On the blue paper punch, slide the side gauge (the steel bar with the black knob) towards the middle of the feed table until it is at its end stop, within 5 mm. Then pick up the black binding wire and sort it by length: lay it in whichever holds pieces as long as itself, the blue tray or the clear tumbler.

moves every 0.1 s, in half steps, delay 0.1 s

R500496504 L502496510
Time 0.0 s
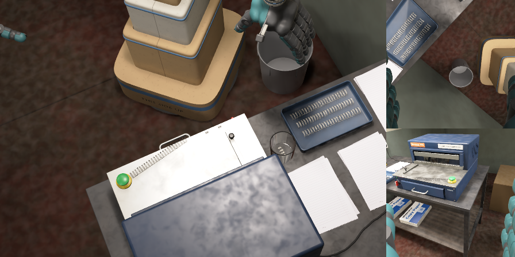C566 R323891485573521435433506426156t500404681i543593684m514593684r486593684l457593684e315880602 L525878486500600501407500536156t500597680i543407683m514407683r486407683l457407683e563809561

R500502504 L503500511
R498516504e502512488 L503512511e502536496
R500532504e502530488 L502530510e500552496
R500544504e504540488 L502542510e503568495
R499546502e504538488 L503544508e503572495
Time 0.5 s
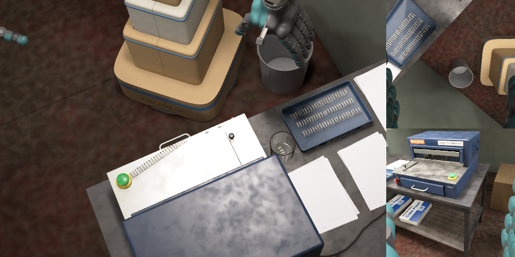C566 R323897485573521435433506426156t500404681i543593684m514593684r486593684l457593684e315884602 L525884487500600501407500536156t500597680i543407683m514407683r486407683l457407683e563813561

R499542502e504538488 L503542508e501566494
R500540504e501538489 L502540510e500562496
R500538504e501536489 L502536510e500558496
R498534504e500536491 L502530510e500550496
R498518504e498532490 L503518508e497532496
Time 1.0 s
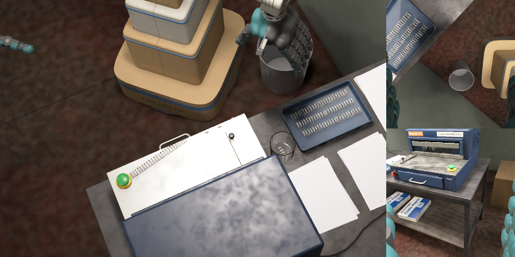C566 R323910485573521435433506426156t500404681i543593684m514593684r486593684l457593684e315898601 L525897487500600501407500536156t500597680i543407683m514407683r486407683l457407683e563825561

Re498514490
L503494511
hold
hold
hold
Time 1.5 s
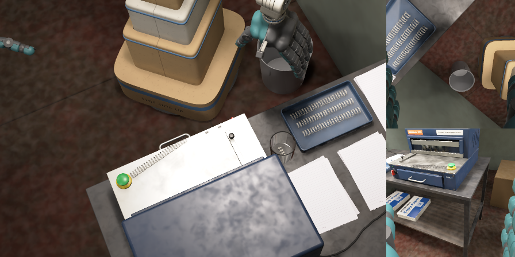C566 R323911485573521435433506426156t500404681i543593684m514593684r486593684l457593684e314900602 L525898486500600501407500536156t500597680i543407683m514407683r486407683l457407683e563826561

L500502496497494510500t500495500i500505500m500505500r500505500l500505500
L500508478494486520500t500490500i500510500m500510500r500510500l500510500
R501498503 L501518460493478530500t500488500i500512500m500512500r500512500l500512500
L498522444488474539500t500489500i500511500m500511500r500511500l500511500
L494526438482474543500t500490499i500511500m500511500r500511500l500511500
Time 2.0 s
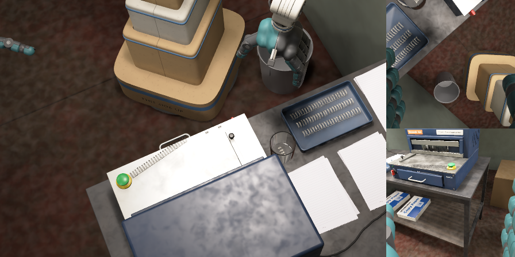C566 R323911485573521435433506426156t500404681i543593684m514593684r486593684l457593684e314900602 L524903476478597494405480522140t500585681i543420684m514420684r486420684l457420684e564836560

L491524439476474542500t500490500i500511500m500511500r500511500l500511500
L490520445469474538500t500490500i500511500m500511500r500511500l500511500
L492518451463474532500t500490500i500511500m500511500r500511500l500511500
L494516461461470527500t500490500i500511500m500511500r500511500l500511500
L495514470462466525500t500490500i500511500m500511500r500511500l500511500
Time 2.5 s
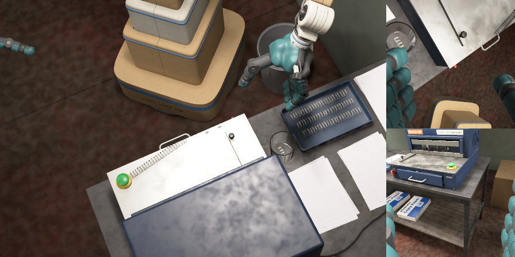C566 R323911485573521435433506426156t500404681i543593684m514593684r486593684l457593684e314900602 L522909461454581465412454510112t500573681i543435684m514435684r486435684l457435684e566837564

L495510479465464524500t500490500i500511500m500511500r500511500l500511500
L496510486467460523500t500490500i500511500m500511500r500511500l500511500
L497508494473456526500t500490500i500511500m500511500r500511500l500511500
L498506499478456529500t500490500i500512500m500512500r500512500l500512500
L501504503483458532500t500490500i500512500m500512500r500512500l500512500
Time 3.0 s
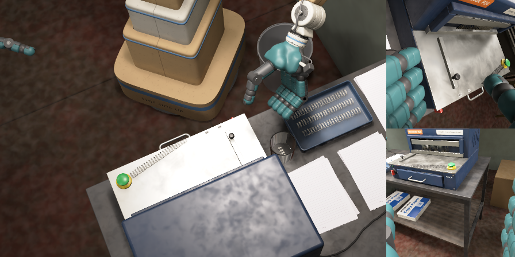C566 R323911485573521435433506426156t500404681i543593684m514593684r486593684l457593684e314900602 L520914453459552425426433493079t500559681i543453684m514453684r486453684l457453684e569838572

L497502505486460535500t500489500i500505500m500505500r500505500l500505500
L495500506485460537500t500489499i500506499m500506499r500506499l500506499
L495498504488460536500t500489499
L496500503492458537500t500499500i500502500m500502500r500502500l500502500
L496502503497458537500t500493499i500505500m500505500r500505500l500505500
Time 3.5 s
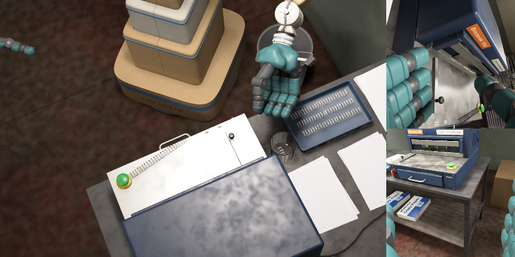C566 R323911485573521435433506426156t500404681i543593684m514593684r486593684l457593684e314900602 L520915451478532408460411479058t500546680i543462683m514462683r486462683l457462683e570864581

L496502500499458536500t500496500i500501500m500501500r500501500l500501500
L496502495503458533500t500495500
L495502493512456529500t500497500i500501500m500501500r500501500l500501500
L493500492520456526500t500492498i500503499m500503499r500503499l500503499
L491500491527460521500t500499500i500500501m500500501r500500501l500500501
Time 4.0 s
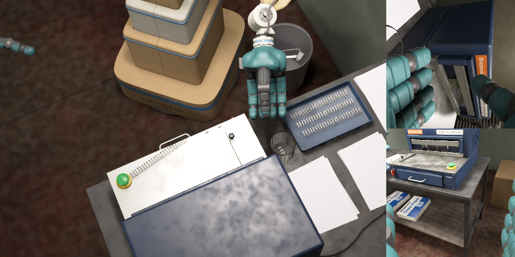C566 R323911485573521435433506426156t500404681i543593684m514593684r486593684l457593684e314900602 L519917449505535406496406465052t500542680i543464683m514464683r486464683l457464683e563883581

L494500490535462516500t500499500i500498500m500498500r500498500l500498500
L496500491543466513500
L497500489545470513500i500499500m500499500r500499500l500499500
L495504488538476509500
L495514488530482507500
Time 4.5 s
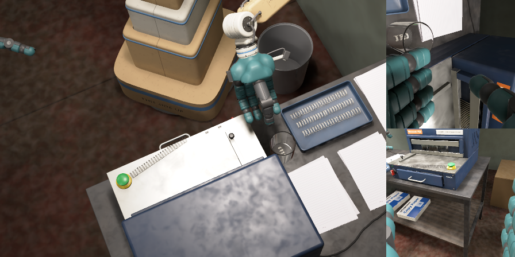C566 R323911485573521435433506426156t500404681i543593684m514593684r486593684l457593684e314900602 L518920446526569432525428436051t500540680i543463683m514463683r486463683l457463683e547892557

L496530486518490505500
L494540486
L497536489
L497524494
L496510498
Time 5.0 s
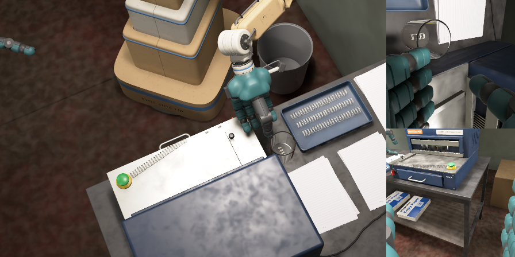C566 R323911485573521435433506426156t500404681i543593684m514593684r486593684l457593684e314901602 L517929442527575439530434431051t500540680i543463684m514463684r486463684l457463684e539898553

hold
hold
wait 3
L501494503
L503490504
hold
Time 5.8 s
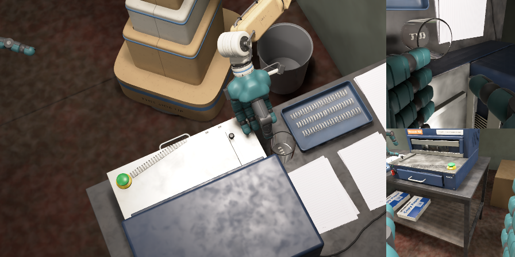C566 R323911485573521435433506426156t500404681i543593684m514593684r486593684l457593684e314900602 L516930442527575439530433432051t500540680i543463684m514463684r486463684l457463684e538899553

L500494504
hold
hold
L487500500
L472504494
L459502487
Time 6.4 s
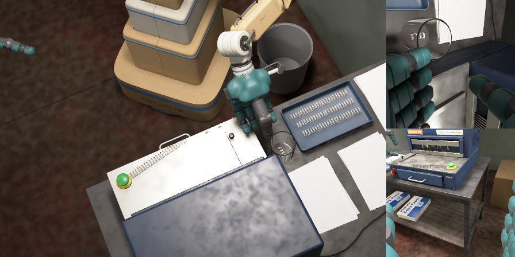C566 R323911485573521435433506426156t500404681i543593684m514593684r486593684l457593684e314900602 L515930441527575439530433432051t500540680i543463684m514463684r486463684l457463684e535901552

L452500484
L447498481
L447498481
L454498485
L465496489
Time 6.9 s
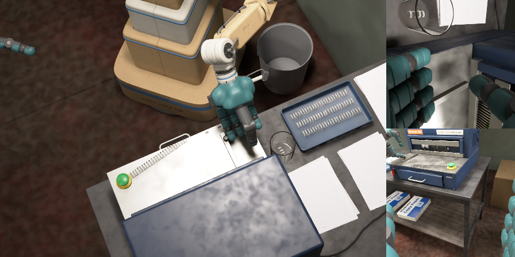C566 R324911485573521435433506426156t500404681i543593684m514593684r486593684l457593684e314900602 L504931437527575439529433431051t500540680i543463684m514463684r486463684l457463684e523906547

L480496496l500499500
hold
hold
hold
L507484508
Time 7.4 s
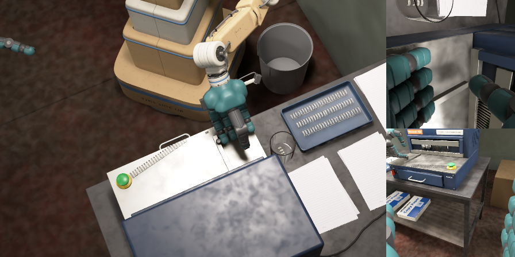C566 R323911485573521435433506426156t500404681i543593684m514593684r486593684l457593684e314900602 L500931435527575439529433431051t500540680i543464684m514464684r486464684l457464684e518908545

L514468512
L498448508503500504500l500499500
L468444501507500504500
L432464491513498505500
R498498504 L406496489520498508500
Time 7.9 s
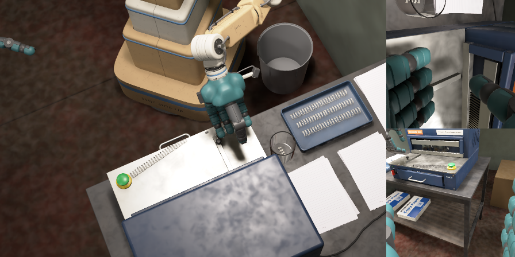C566 R323911485573521435433506426156t500404681i543593684m514593684r486593684l457593684e314900602 L496922436525577442531436429051t500540680i543463684m514463684r486463684l457463684e520903541

L396508488522500509500
L395508490520500508500
L398508492519500510500
R502494505 L398510492521500511500
L399510490521500511500
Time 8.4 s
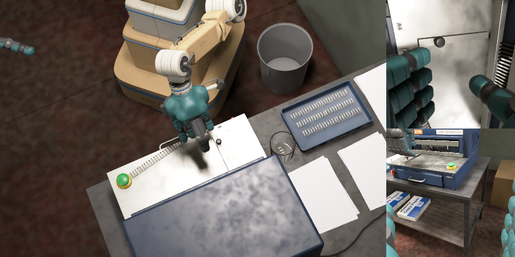C566 R323911485573521435433506426156t500404681i543593684m514593684r486593684l457593684e314901602 L468925432518589459536455418051t500540680i543463684m514463684r486463684l457463684e493900528

R502496501 L399508490519500510500
L405508491518500509500
L414508491516500508500
L435504495512500507500
L458500498508500506500
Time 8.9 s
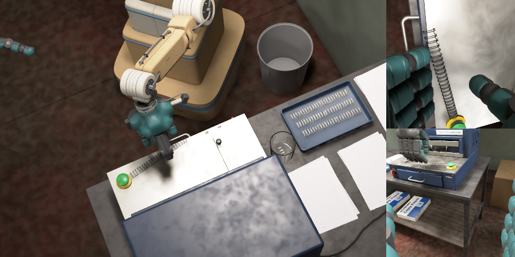C566 R323911485573521435433506426156t500404681i543593684m514593684r486593684l457593684e314901602 L441929429512597477539474412051t500540680i543463684m514463684r486463684l457463684e471886519

L483498502
L498498504
hold
hold
L505516503
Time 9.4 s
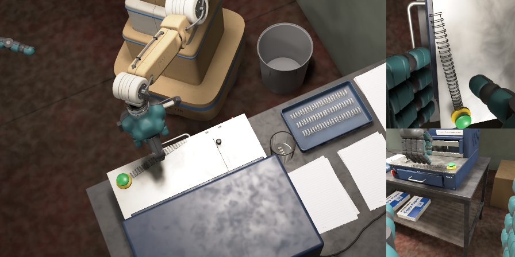C566 R323911485573521435433506426156t500404681i543593684m514593684r486593684l457593684e314901602 L437929429510597479539477411051t500540680i543463684m514463684r486463684l457463684e466881517

L507536504502500501500
L509548505
L507546504
R503496504 L506540505
L504528505
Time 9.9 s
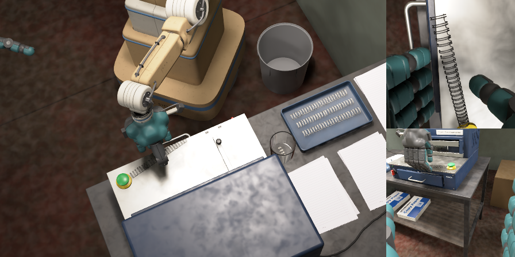C566 R323911485573521435433506426156t500404681i543593684m514593684r486593684l457593684e314901602 L438941429510598480539478411051t500540680i543463684m514463684r486463684l457463684e466884518

L503512504
hold
hold
L503502504
L503506504t500500501
hold
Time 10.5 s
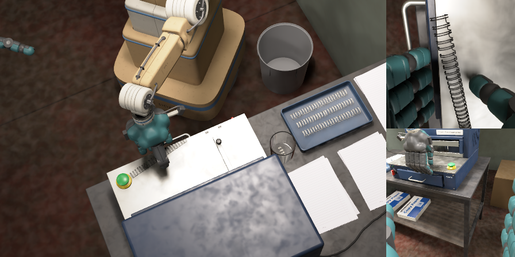C566 R323911486573521435433506426156t500404681i543593684m514593684r486593684l457593684e314901602 L438943429510597479539477411051t500540680i543463684m514463684r486463684l457463684e466885519

L503506506t500501501
hold
L503506506502500501500
hold
hold
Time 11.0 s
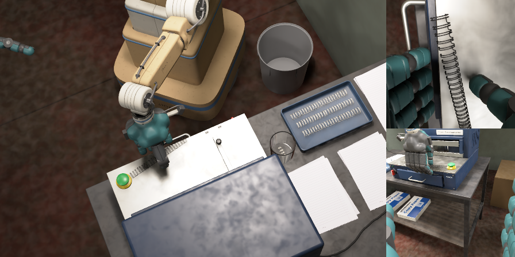C566 R323911486573521435433506426156t500404681i543593684m514593684r486593684l457593684e314901602 L438943429510597478540476411051t500540680i543463684m514463684r486463684l457463684e466885519

L501502512496500498500t500498500i500503500m500503500r500503500l500503500
L498498517491500495500t500492500i500508500m500508500r500508500l500508500
L497494519487500495500t500488500i500512500m500512500r500512500l500512500
L499494515483500493500t500488500i500512500m500512500r500512500l500512500
L499498511481500490500t500488500i500512500m500512500r500512500l500512500
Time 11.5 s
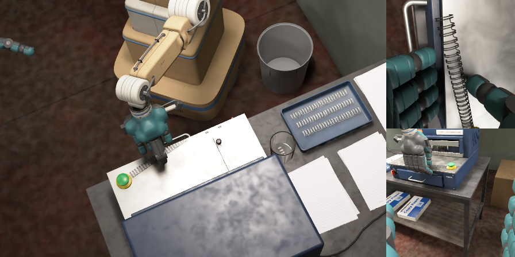C566 R323911485573521435433506426156t500404681i543593684m514593684r486593684l457593684e314901602 L437943431514594468538465414032t500532680i543474684m514474684r486474684l457474684e466895526

L499500506479500489500t500488500i500512500m500512500r500512500l500512500
L500500504t500488500i500505500m500505500r500505500l500505500
L503498504495500497500t500494500i500505500m500505500r500505500l500505500
Lt500498498i500501499m500501499r500501499l500501499
Lt500495497i500504498m500504498r500504498l500504498
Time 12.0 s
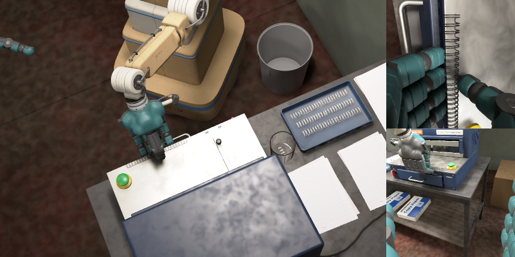C566 R323911485573521435433506426156t500404681i543593684m514593684r486593684l457593684e314901602 L437943432519589459536455419015t500524681i543483684m514483684r486483684l457483684e465901531

Lt500490495i500505498m500505498r500505498l500505498
hold
Lt500490496
hold
L504498502
